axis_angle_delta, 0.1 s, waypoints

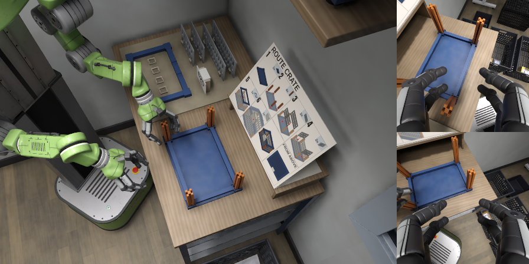R 468 -55 226, 53 30 -80, 51 -86 2, 58, tips 18 -36 146, 18 37 147, -18 37 146, -18 -37 146. L 447 121 206, 53 -18 -83, -34 -94 -1, 58, tips 18 37 147, 18 -37 147, -18 -37 147, -18 37 147. Base. Camera 852 -290 1268, -26 40 -88, 86 52 -2

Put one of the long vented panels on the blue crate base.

right position: 1.4 0.4 0.1; rotation: -0.61 -0.70 0.38 7.0; gripper: 5.8; thumb: 0.0 0.1 0.0; index: 0.0 0.1 0.0; middle: 0.0 0.0 0.0; ring: 0.0 0.1 0.0
left position: 2.8 4.5 1.5; rotation: 0.89 0.34 -0.31 12.5; gripper: 3.5; thumb: 0.0 -1.1 -0.1; index: 0.0 1.5 -0.2; middle: 0.0 1.5 -0.2; ring: 0.0 -1.5 -0.2
base: 0.0 0.0 0.0
